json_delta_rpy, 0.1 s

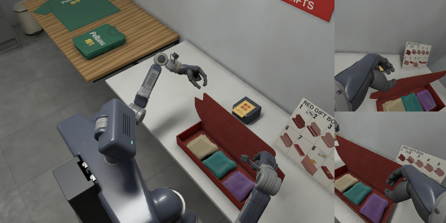R 520 -201 280, 2 48 -87, 96 23 15, 13, tips 16 34 123, 23 62 125, 6 62 125, -10 40 64, -21 39 58. L 615 253 333, -1 -82 -57, -100 0 2, 20, tips 15 -29 124, 24 -64 125, 6 -65 125, -10 -40 66, -21 -39 59. Base. Camera -102 -600 1382, 34 58 -74, 81 -58 -7

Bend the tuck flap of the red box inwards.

{"right": {"position": {"x": 8.5, "y": -14.9, "z": 10.3}, "rotation": {"roll": 4.2, "pitch": 2.3, "yaw": -3.2}, "grip": 0.21}}
